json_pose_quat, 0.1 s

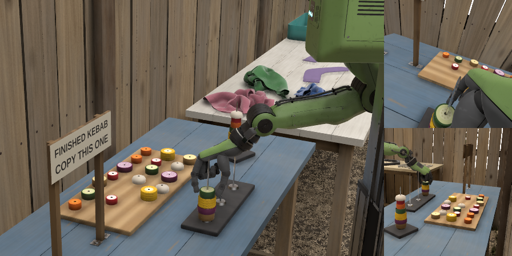R 311 -165 98, 15 31 -94, 90 -44 0, 27, tips 14 18 124, 15 76 126, 7 44 64, -10 42 56. Base. Camera 485 1280 802, -8 -93 -35, -100 8 3
{"arm": {"position": [0.311, -0.165, 0.098], "rotation": [0.091, -0.836, -0.520, -0.147], "gripper": 0.027, "thumb": [0.014, 0.018, 0.124], "index": [0.015, 0.076, 0.126], "middle": [0.007, 0.044, 0.064], "ring": [-0.010, 0.042, 0.056]}, "base": [0.000, 0.000, 0.000]}

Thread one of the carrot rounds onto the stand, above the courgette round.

{"arm": {"position": [0.311, -0.165, 0.100], "gripper": 0.029, "thumb": [0.015, 0.016, 0.124], "index": [0.015, 0.077, 0.126], "middle": [0.007, 0.042, 0.071], "ring": [-0.010, 0.042, 0.063]}}
